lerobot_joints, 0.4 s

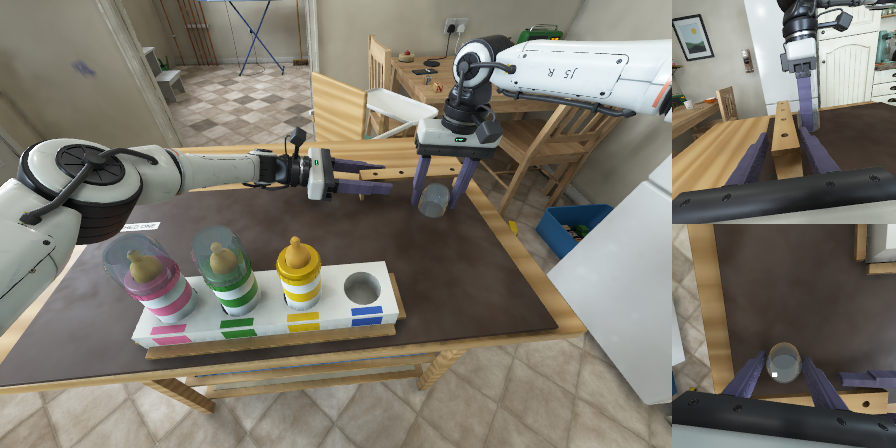R joints 106 27 -113 66 -70 82 41, 578 -210 893, -1 0 -100, 11 99 0, 68. L joints 88 6 -133 42 -140 -56 63, 630 -104 909, 10 -98 -19, -100 -10 0, 58. Torso joints 290. Base. Head 0 46. Camera 151 0 1260, 70 0 -72, 0 -100 0
{"right_j1.pos": 106.3, "right_j2.pos": 27.2, "right_j3.pos": -113.2, "right_j4.pos": 66.5, "right_j5.pos": -70.0, "right_j6.pos": 82.3, "right_j7.pos": 41.1, "right_grip.pos": 53, "left_j1.pos": 88.2, "left_j2.pos": 5.9, "left_j3.pos": -132.9, "left_j4.pos": 41.6, "left_j5.pos": -139.7, "left_j6.pos": -55.8, "left_j7.pos": 62.7, "left_grip.pos": 45, "t1.pos": 290.0, "forward.pos": 0.0, "left.pos": 0.0, "turn_left.pos": 0.0, "pan.pos": 0.0, "tilt.pos": 45.9}

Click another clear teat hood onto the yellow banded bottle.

{"right_j1.pos": 106.5, "right_j2.pos": 27.4, "right_j3.pos": -113.2, "right_j4.pos": 67.2, "right_j5.pos": -70.0, "right_j6.pos": 82.1, "right_j7.pos": 41.6, "right_grip.pos": 53, "left_j1.pos": 88.2, "left_j2.pos": 5.9, "left_j3.pos": -132.9, "left_j4.pos": 41.6, "left_j5.pos": -139.7, "left_j6.pos": -55.8, "left_j7.pos": 62.7, "left_grip.pos": 45, "t1.pos": 289.8, "forward.pos": 0.2, "left.pos": -0.2, "turn_left.pos": 0.0, "pan.pos": 0.0, "tilt.pos": 45.9}
